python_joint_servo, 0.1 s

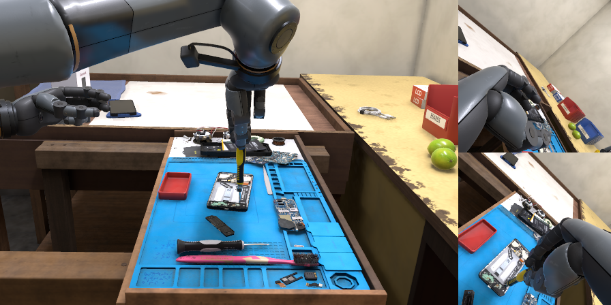R joints 71 42 -48 55 101 -70 -50, 734 -165 133, 6 6 -100, 35 93 7, 4, tips 17 35 123, 24 55 124, 6 56 124, -14 43 56. L joints 122 13 -128 115 -143 99 61, 540 25 150, 89 -45 -6, -46 -89 -5, 42, tips 17 -17 124, 26 -76 124, 6 -75 124, -13 -41 66. Torso joints 497. Camera 451 -746 353, 39 85 -36, 91 -40 3
right.servo_j([1.247, 0.732, -0.832, 0.965, 1.764, -1.229, -0.873])
right.gripper.move(0.004)
right.move_thumb(0.017, 0.035, 0.123)
right.move_index(0.024, 0.055, 0.124)
right.move_middle(0.006, 0.056, 0.124)
right.move_ring(-0.014, 0.043, 0.056)
left.servo_j([2.130, 0.225, -2.230, 2.006, -2.498, 1.736, 1.057])
left.gripper.move(0.042)
left.move_thumb(0.017, -0.017, 0.124)
left.move_index(0.026, -0.076, 0.124)
left.move_middle(0.006, -0.075, 0.124)
left.move_ring(-0.013, -0.041, 0.066)
torso.move(0.497)

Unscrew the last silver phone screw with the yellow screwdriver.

right.servo_j([1.190, 0.836, -0.888, 1.191, 1.650, -1.064, -0.531])
right.gripper.move(0.000)
right.move_thumb(0.017, 0.046, 0.119)
right.move_index(0.024, 0.050, 0.123)
right.move_middle(0.006, 0.050, 0.121)
right.move_ring(-0.013, 0.043, 0.056)
left.servo_j([2.128, 0.225, -2.231, 2.005, -2.498, 1.736, 1.058])
left.move_thumb(0.017, -0.017, 0.123)
left.move_index(0.027, -0.076, 0.124)
left.move_middle(0.006, -0.076, 0.124)
